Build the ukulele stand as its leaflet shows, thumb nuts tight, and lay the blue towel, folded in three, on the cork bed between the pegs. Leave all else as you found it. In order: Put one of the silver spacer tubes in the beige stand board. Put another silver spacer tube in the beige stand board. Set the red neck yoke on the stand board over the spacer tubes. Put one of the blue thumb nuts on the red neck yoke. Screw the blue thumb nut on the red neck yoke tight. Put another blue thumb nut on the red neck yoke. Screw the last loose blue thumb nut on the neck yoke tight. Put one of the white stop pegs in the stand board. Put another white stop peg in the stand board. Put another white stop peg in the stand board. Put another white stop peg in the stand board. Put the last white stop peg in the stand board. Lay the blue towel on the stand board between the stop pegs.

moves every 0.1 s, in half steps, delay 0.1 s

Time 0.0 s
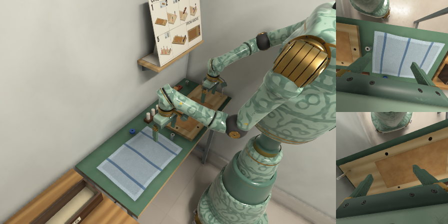C541 R570694497500600500435500424110e634613521 L506683413499600500435499424110e573643389

hold
L484488504502500502500
L457472510505500506500
L433458517507500507500
L418450523509500511500
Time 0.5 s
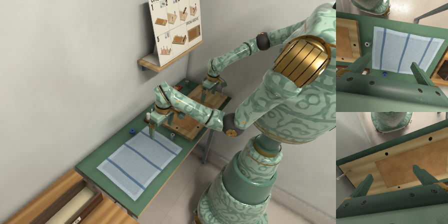C541 R570694497500600500435500424110e634613521 L500679414497600502435499424110e570642390

L412446525511500513500
L410442523514500515500
L412442523514500515500
L414446523511500513500
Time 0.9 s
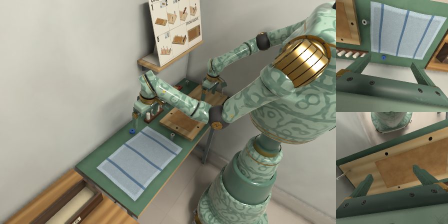C541 R570694497500600500435500424110e634613521 L481668419488599510435500424110e556636393

L424452520509500511500
L441462516507500509500
L467476509505500508500
L488488503
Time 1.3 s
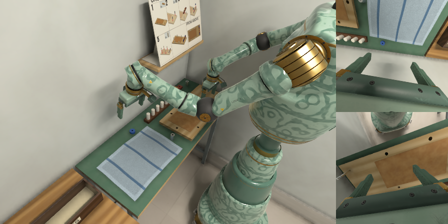C541 R570694497500600500435500424110e634613521 L466659423481597516435500424110e543628394

L498496500
hold
hold
B501503503
B504512509
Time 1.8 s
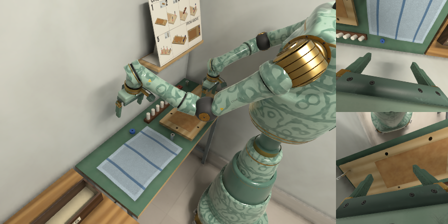C541 R570694497500600500435500424110e634613521 L465658423480597517435500424110e542627393

R500498498 B509525518
B512537527
B515547535
B517554541
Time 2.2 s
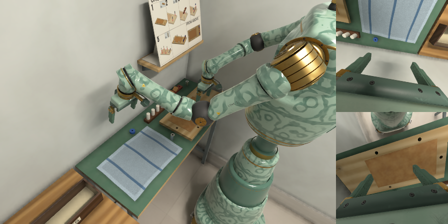C541 R558694489499600500439499421110e621613516 L458658410479597515439499421110e535627384

B519559544
B519561545
B519561545
B518556542
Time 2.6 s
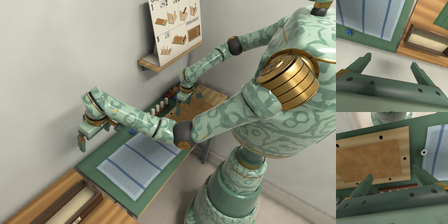C541 R528694464499600500449500414110e586613499 L438658373477597513449500414110e519627357

B516550538
B513541531
B510531523
B507519514
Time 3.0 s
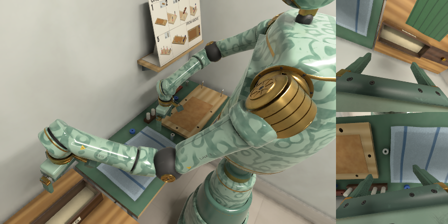C541 R504694438500600500459500409110e559613480 L425658338476597511459500409110e507627332

hold
hold
hold
hold
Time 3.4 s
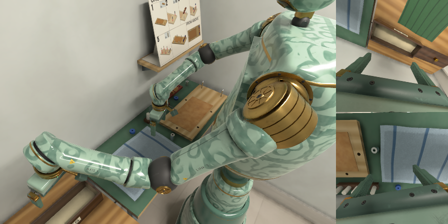C541 R499694433500600500462500408110e552613476 L422658331476597510462500408110e505627326

hold
hold
hold
hold
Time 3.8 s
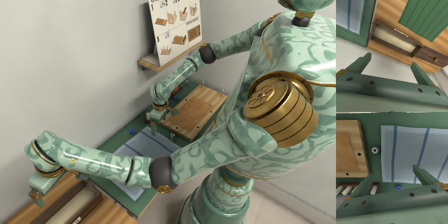C541 R499694433500600500462500408110e553613476 L422658331476597510462500408110e505627326

R502502500 L502500500
R500512498e504520498 L500512498e501512506
R500526498e508542497 L500528498e499528510
R502542500e510556497 L500542502e499542512
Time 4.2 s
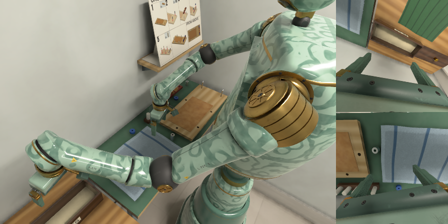C541 R499695433500600500462500408110e553615476 L423659331476597510462500408110e505628327

R502552502e510562495 L500552502e501546510
R500550500e508558495 L500550500e501546510
R500542498e504552500 L502542500e499544510
R500538500e502550502 L502538500e497544512
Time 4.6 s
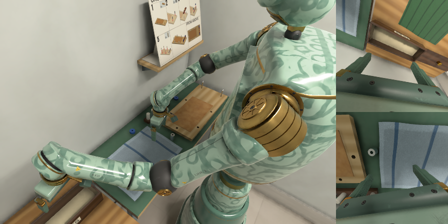C541 R499705433500600500462500408110e555627475 L423670331476597510462500408110e505637329

R502540502e504552502 L500538500e497544514
R502542500e504554500 L500540500e498544516
R500532500e504550502 L500532500e496540519
R500518500e504540504 L502518500e494530523
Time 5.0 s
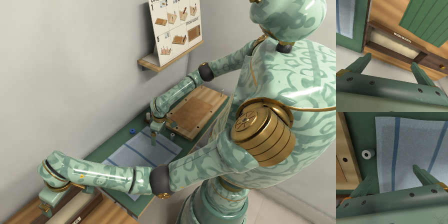C541 R499714433500600500462500408110e556638475 L422678331476597510462500408110e505647332

Re502520502 Le496512519
hold
hold
hold
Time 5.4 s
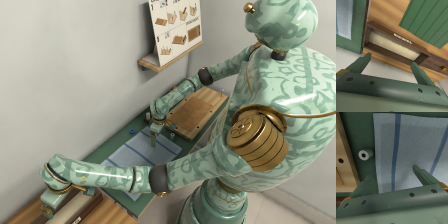C541 R499716433499600500462500408110e556643475 L423680331476597510462500408110e504651335

hold
R509490531502502502500
R517480567505506506500
R523478590505512508500
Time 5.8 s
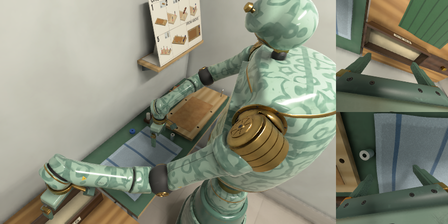C541 R500715436499600501461500408110e557643477 L422681331476597510462500408110e504650335

R528482600507516509500
R531484605509516509500
R531488605509516509500
R533492607509518509500
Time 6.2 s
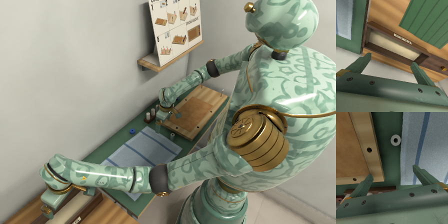C541 R505712453493600505453502412110e569639491 L423681331476597510462500408110e504650335

R535494607509518509460
R535496603509516507460
R535496605509516507460
R539496605507516507468
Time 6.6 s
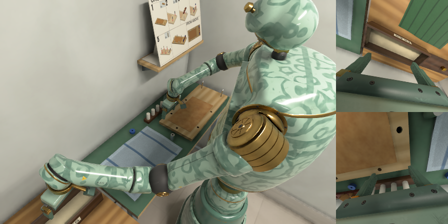C541 R513710479487598514441504419072e582633500 L423681331476597510462500408110e504650335

R539496603507516507500
R541494604509516507500
R541492604509518509500
R543492602507518509500
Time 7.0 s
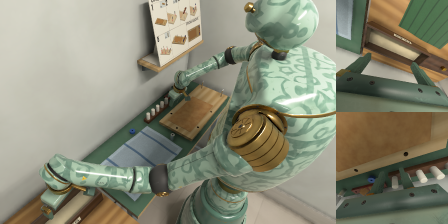C541 R521709501484597521431504427040e594627506 L423681331476597510462500408110e504651335

R543492602507516507500
R543492602509516507500
R543492602509516507500
R540492600507516507500e525472509
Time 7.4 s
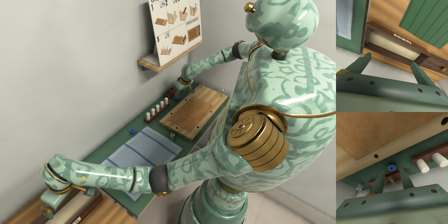C541 R530707524482594528423504437040e604621509 L423681331476597510462500408110e504650335

R540494600507516507500e517474508
R541496604509516509500
R539500607509518509500
R535506603507518507500
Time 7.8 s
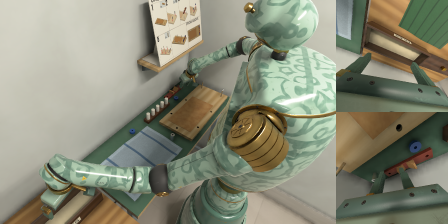C541 R539707546480591535415502447040e608616511 L423681331476597510462500408110e504651335

R529510602507516505500
R521514582506510503500 L500500500
R512514559504506504500
R505508530
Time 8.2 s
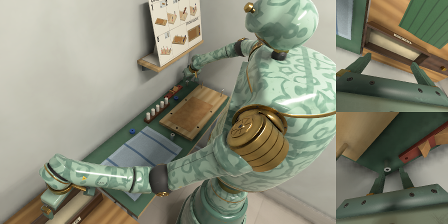C541 R545709567481589541410501456040e605619510 L423681331476597510462500408110e504651335

hold
R500500500
hold
hold
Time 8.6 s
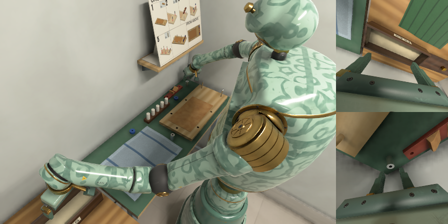C541 R546710571480588542410500457040e603621510 L423681331476597510462500408110e504651335

R500522500
R500546502
R500552500
R500544500
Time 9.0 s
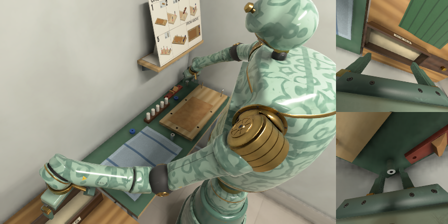C541 R545716571480589542410500457040e600624508 L423681331476597510462500408110e504651335

R502526500
hold
hold
R500500498500500500460
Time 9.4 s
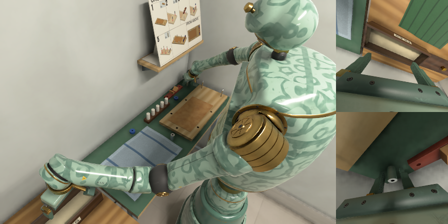C541 R546721571480588542410500457040e597629506 L423681331476597510462500408110e504651335

hold
hold
hold
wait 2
R510468499
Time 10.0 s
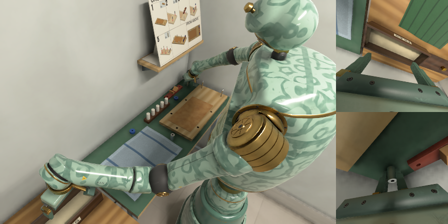C541 R546721571480588542410500457021e597629506 L423681331476597510462500408110e504651335

R522438498
R541422488
R555418472
R566420457
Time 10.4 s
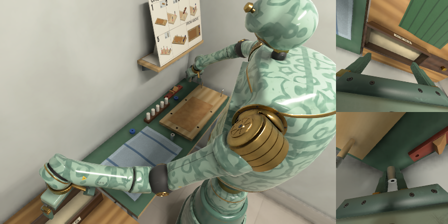C541 R552709569480588543410500457021e607620510 L423681331476597510462500408110e504651335

R567432451498502498500
R560450456
R549470467
R542492476
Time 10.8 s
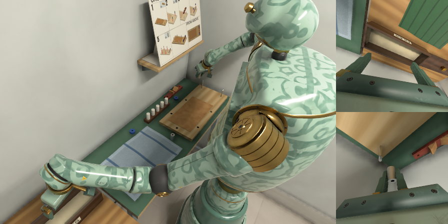C541 R564696560481588543409501458021e623601512 L423681331476597510462500408110e504651335

R538508482500500502500
R525510489
hold
hold
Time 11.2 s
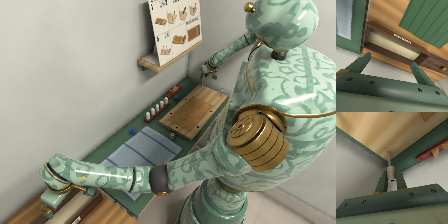C541 R571697557480588543409500458021e626595511 L423681331476597510462500408110e504651335

hold
hold
R500500500
R500504500
R500508502
